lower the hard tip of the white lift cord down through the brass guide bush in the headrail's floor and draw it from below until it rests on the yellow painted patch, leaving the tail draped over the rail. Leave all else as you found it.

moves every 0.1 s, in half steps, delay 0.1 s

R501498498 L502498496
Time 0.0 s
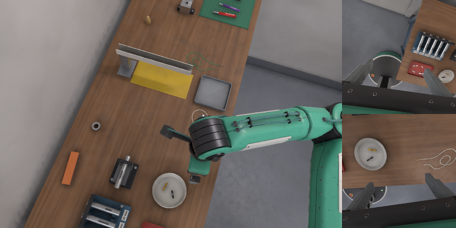C569 R527693291500600499520500598110e614667308 L452650196500600500519500598110e479609108

R503500508500510500500
R504504524500524500500
R507510547502544501500e509522495
R507516567502560501491e509530495 L503498499
R509520577502570501500e511522494
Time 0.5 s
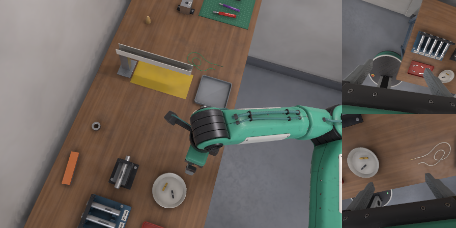C569 R528695299500600500542500591101e615669308 L452650196501600500519500598110e479609108

R510526579500572500467
R509532581502574501500
R508540579502572501465
R508540568502562501500
R506534554502548501500
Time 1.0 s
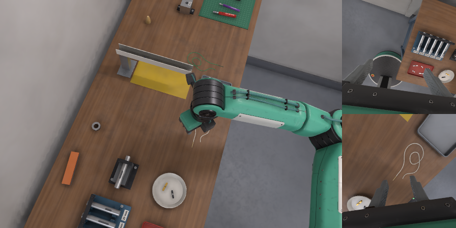C569 R530704321500600500589500545045e618674306 L452650196500600500519500598110e479609108

R505522533502530501500
hold
hold
hold
hold
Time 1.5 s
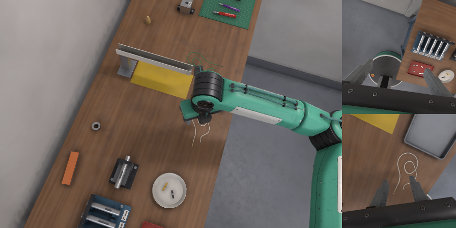C569 R531709327500600500596500528045e619675306 L452650196501600500519500598110e479609108

hold
R502494496
hold
R502496496
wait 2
R500512500500500500490
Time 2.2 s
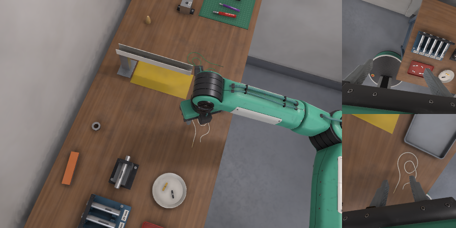C569 R531708326500600500596500528045e619675306 L452650196501600500519500598110e479609108

R497528501500498500474
R497546503500494500500
R496554505499494502500
R497546503
R500534500
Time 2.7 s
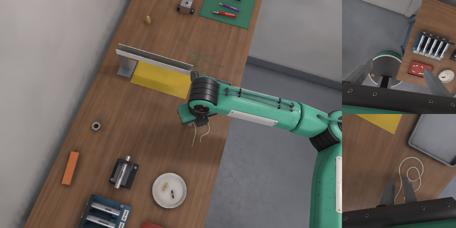C569 R530719328500600500595500531019e619675306 L452650196501600500519500598110e479609108

R501522498502498501500
R501514498
hold
R501508498
hold
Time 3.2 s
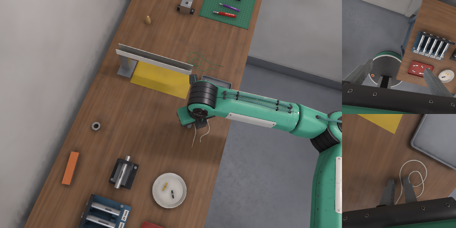C569 R530723328500600501595500532019e620676306 L452649196500600500519500598110e479609108

hold
R501508498500500500481
hold
hold
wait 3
R501498498498508499500
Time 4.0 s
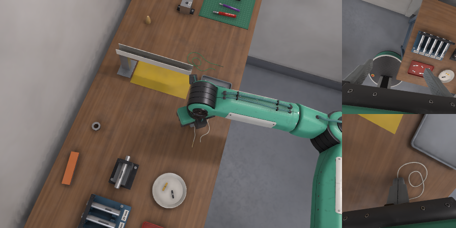C569 R530723328500600501595500532000e620676306 L452649196500600500519500598110e479609108

R499480502500518500500
R496450505502530501500
R495422506501544503500
R492408512499556502500
R487406518497564501500
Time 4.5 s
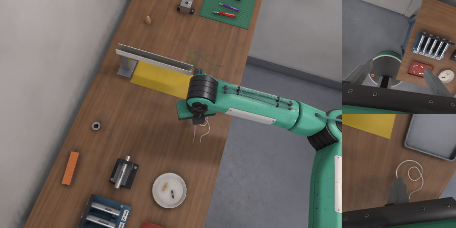C569 R528714329500600500599500511000e618675306 L452650196501600500519500598110e479609108

R480412524497568503500
R476418528496574505500
R474422532496576505500
R472426536493574506500
R469432539492574507500
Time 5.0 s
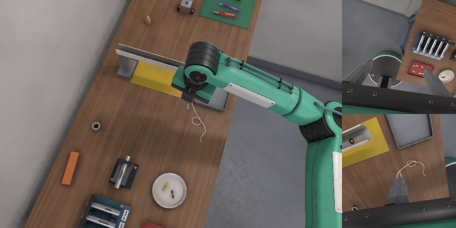C569 R523692337496600498586502448000e608666310 L452650197501600500519500598110e479609108

R469432539494576508500
R470434541495574506500
R470436546495574506500
R473450554497566505500
R479466561498556504500e453462501
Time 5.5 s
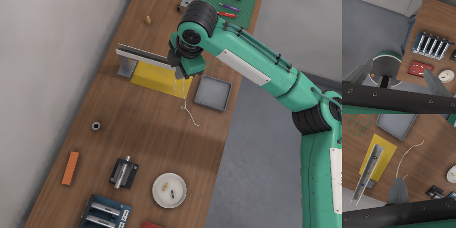C569 R514674349488599496532500405000e598653311 L452650196500600500519500598110e479609108

R484482563499546502500
R487496562502536501500
R490498555502528501500
R494498541502520501500
R498498523502512501500
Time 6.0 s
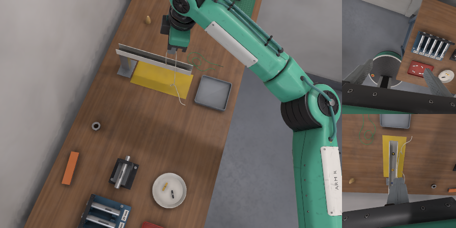C569 R510670365486599500491499400000e587644311 L452650197500600500519500598110e479608108

R500498509
R502498501
hold
hold
hold
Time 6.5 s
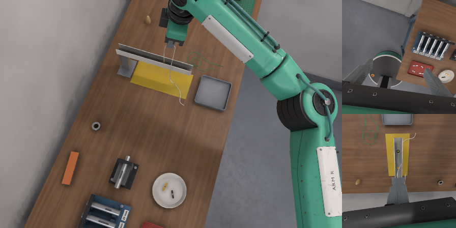C569 R509670369486599502486500401000e585643310 L452650196501600500519500598110e479608108

hold
hold
hold
hold
hold
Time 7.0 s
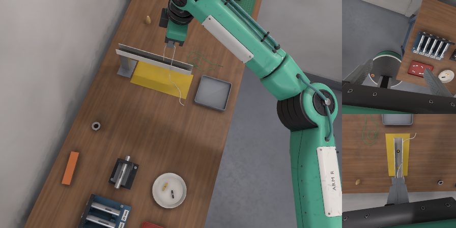C569 R509670369486599502486500401000e585643311 L452650196501600500519500598110e479608108

hold
hold
hold
hold
hold
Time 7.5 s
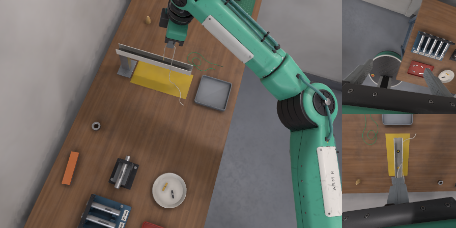C569 R509670369486599502486500401000e585643311 L452650196501600500519500598110e479608108

hold
hold
hold
R500500500
R498504504
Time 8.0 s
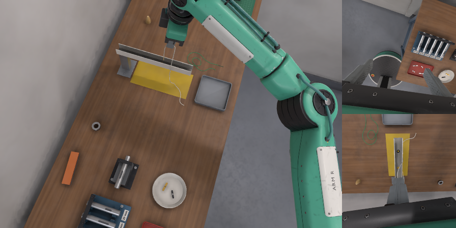C569 R509670369486599502486500401000e585643311 L452650196501600500519500598110e479608108

R498508508
R498510510
R498512510
R498514508
R501518503
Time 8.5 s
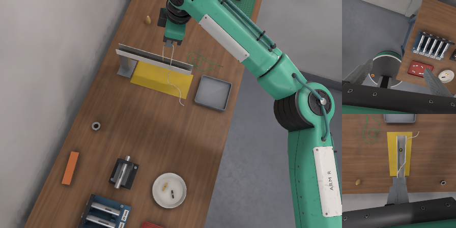C569 R508673372486599502486500401000e583642310 L452650196501600500519500598110e479608108

R501520498e501498498
R501520498
R502518496
R503520497
R503518497
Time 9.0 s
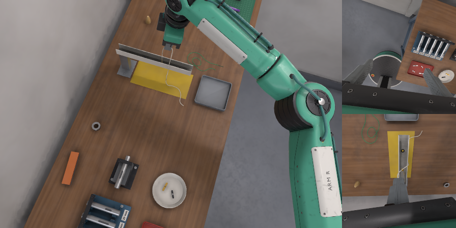C569 R508679373486599502486500401000e584643310 L452650196501600500519500598110e479609108

R502516496
R502514496
R502512496
R502508496
hold
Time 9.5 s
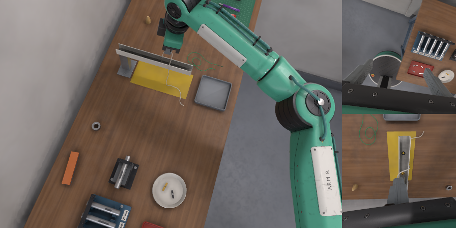C569 R508684373486599502486500401000e585645311 L452650196501600500519500598110e479609108

hold
hold
hold
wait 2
R503496497
hold
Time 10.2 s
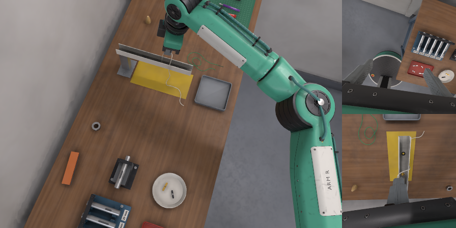C569 R508685373486599502486500401000e585645311 L452650196501600500519500598110e479609108

hold
hold
hold
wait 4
R503504495
R503510493
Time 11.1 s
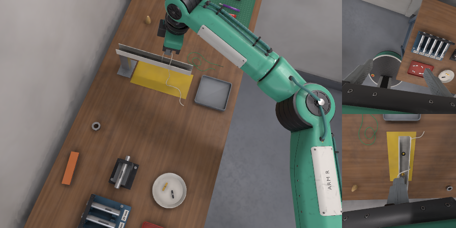C569 R508685373486599502486500401000e585645311 L452650196501600500519500598110e479609108

R505518489
R505522485
R507516481
R508504484500500500520
R505498489
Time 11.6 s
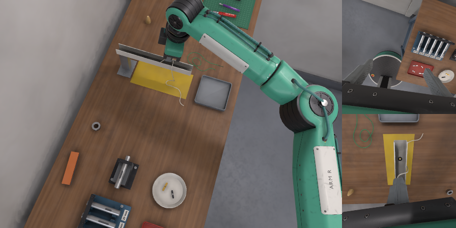C569 R509690369486599502486500401000e589648311 L452650196501600500519500598110e479609108

hold
hold
hold
hold
hold
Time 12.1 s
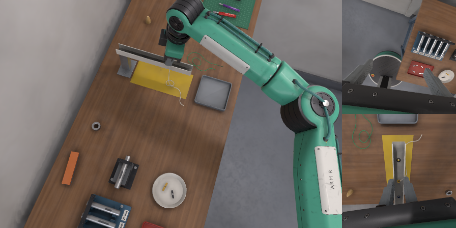C569 R509690369486599502486500401020e590649311 L452650196501600500519500598110e479609108

hold
hold
hold
hold
hold
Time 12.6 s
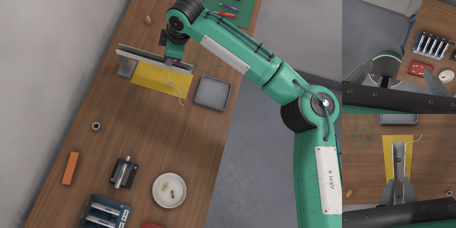C569 R509690369486599502486500401020e590649311 L452650196501600500519500598110e479609108

hold
hold
R503486488505494494500
R500478480510484487500
R495478473515474478500
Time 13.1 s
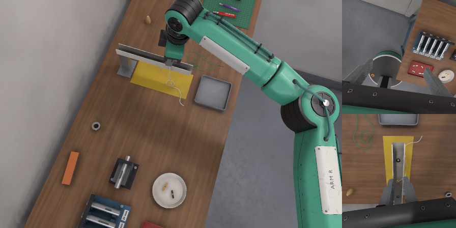C569 R509688368489599504490503401020e590649311 L452650197501600500519500598110e479609108

R490486469518468471500
R487496470519464469500
R485502471519464469500
R488506474521464470500
R489506477521464468500
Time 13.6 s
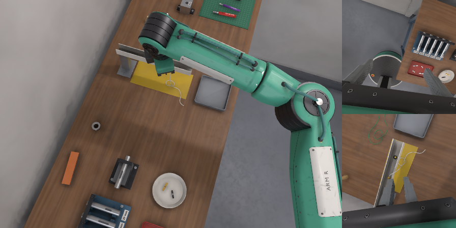C569 R505687361512597520523517404020e584643310 L452650196501600500519500598110e479609108

R491510482521464470500
R491516487519464469500
R493522490519464469500
R495526496521464468500
R497530501521464470500
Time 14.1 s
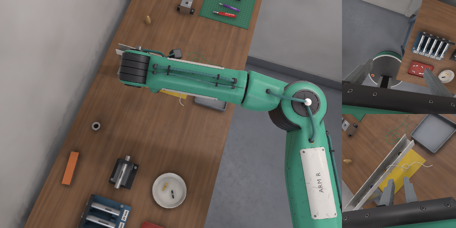C569 R503692358528585544559521422020e578640309 L452650196501600500519500598110e479609108

R497532505521464470500
R500536509521464470500
R499540511521464470500
R499540511519464469500
R499538511518466471500
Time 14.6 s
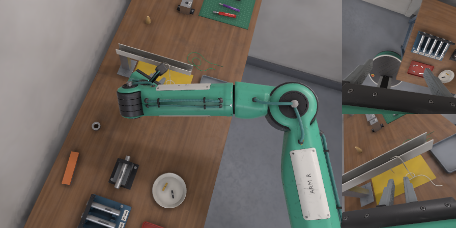C569 R502703360531566569586511451020e574640309 L452650196500600500519500598110e479609108

R500530509515472476500
R500522504512480484500
R500510500506488492500
R503502499503496497500
hold
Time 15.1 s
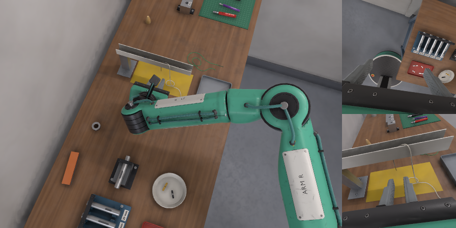C569 R501709362526553581595500469020e572641309 L452650196501600500519500598110e479609108

hold
R501498507
R503500517
R506502525
R509502528
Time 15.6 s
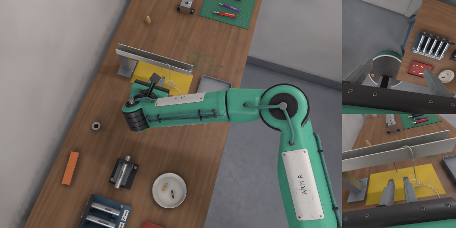C569 R502710365526553581595500469020e571641309 L452650196501600500519500598110e479609108

R511498529
R510496527
R509496519
R508496512
R504496506
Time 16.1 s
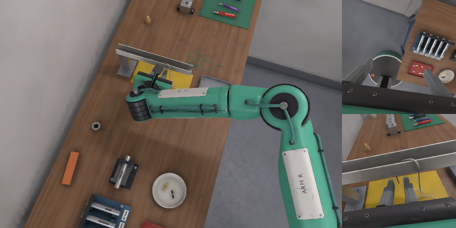C569 R504710372526553581595500469020e572642309 L452650196501600500519500598110e479609108

hold
hold
R503496497500500500480
hold
hold
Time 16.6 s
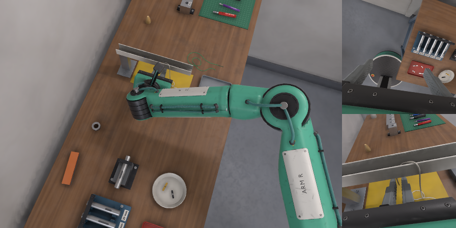C569 R504710373526553581595500469002e573642309 L452650196501600500519500598110e479609108

hold
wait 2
R493504497
R483512494e460488490
R467520489497500501500e441482484
R452522484492500503500e422480477
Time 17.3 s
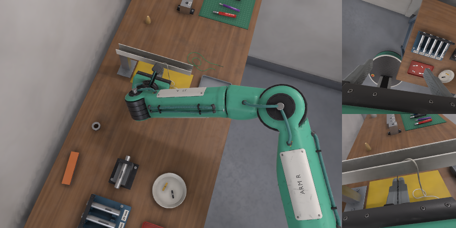C569 R502712373526553581595500469001e570641309 L452649196500600500519500598110e479608108

R438518482487500505500e418484473
R428510480484498506500e422492473
R426508479482498505500e422494468
R428508480481500507500e424504469
R440506483484500506500e439510474
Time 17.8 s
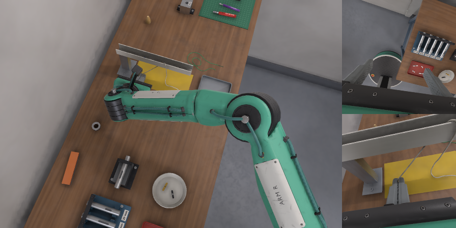C569 R486717369524563574595500469001e550637302 L452650196500600500519500598110e479609108

R460504486489500504500e456508480
R489500495492500503500e482504492
R512500503492498503500e505500503
R531500510492498503500e525502514
R539502511489500504500
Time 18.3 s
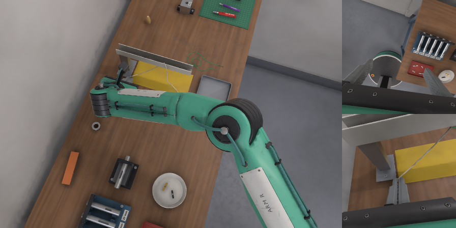C569 R477719367522571567595500469001e543637299 L452650196501600500519500598110e479608108

R541504512489500504500
R538502513489500504500
R533502511492500503500
R523500506494500504530
R513498501
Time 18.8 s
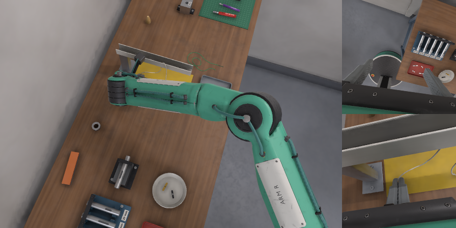C569 R486720371519578560595500469001e554638304 L452650196501600500519500598110e479609108

hold
hold
hold
hold
R503496499
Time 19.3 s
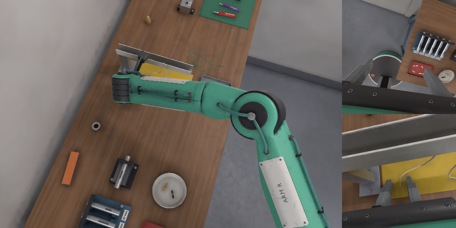C569 R488721371518579559595501470031e556638304 L452650196501600500519500598110e479609108

hold
hold
R501488489
R497476479
R492460465503500499500
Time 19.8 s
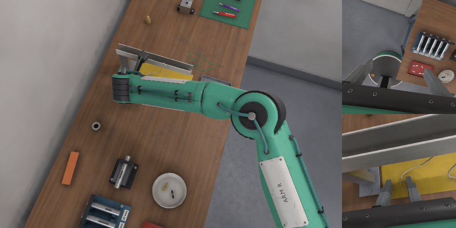C569 R488720371518579559595501469031e556637304 L452650197501600500519500598110e479609108

R488448455506500496500
R485436442513500495500
R486432436520502494500
R487440443520502494500
R490458460516500494500
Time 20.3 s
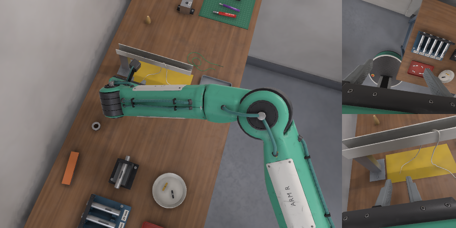C569 R484706358521572566595501469031e556628301 L452650196501600500519500598110e479609108

R497478479
hold
hold
R501496498
hold
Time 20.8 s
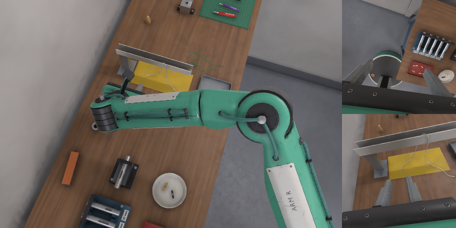C569 R482701353522567571595500470031e554625299 L452650197501600500519500598110e479609108

hold
hold
hold
hold
hold
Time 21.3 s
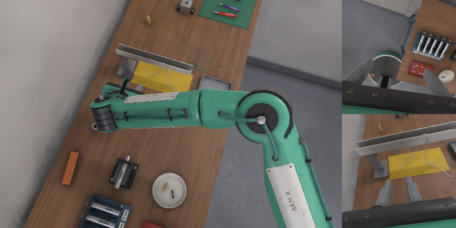C569 R482701353522567571595500470031e554625299 L452650196501600500519500598110e479609108

hold
hold
hold
hold
hold
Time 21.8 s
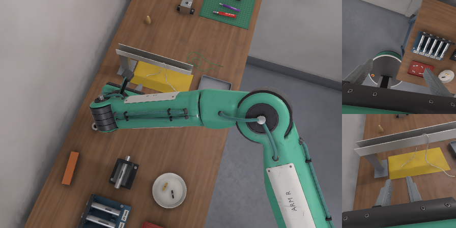C569 R482701353523567571595500470031e554625299 L452650196501600500519500598110e479609108

hold
hold
hold
hold
hold
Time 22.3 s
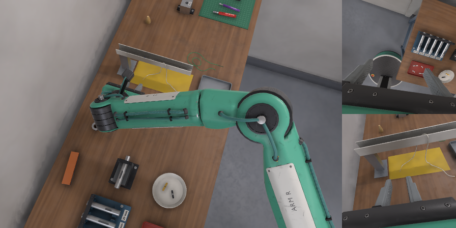C569 R482701353523567571595500470031e554625299 L452650196501600500519500598110e479609108

hold
hold
hold
hold
hold
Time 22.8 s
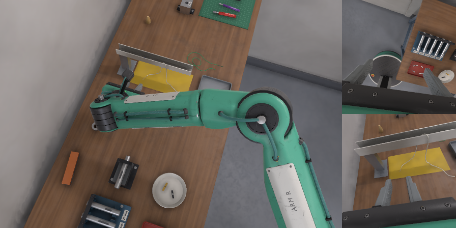C569 R482701353522567571595500470031e554625299 L452650196501600500519500598110e479609108

hold
hold
hold
hold
hold
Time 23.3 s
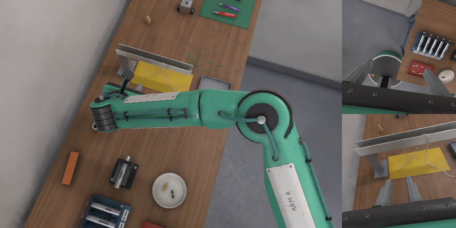C569 R482701353523567571595500470031e554625299 L452650196501600500519500598110e479609108

hold
hold
hold
hold
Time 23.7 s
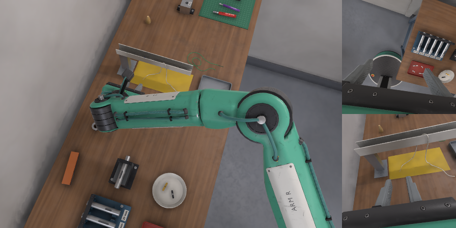C569 R482701353523567571595500470031e554625299 L452650196501600500519500598110e479609108

hold
hold
hold
hold
hold
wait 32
done
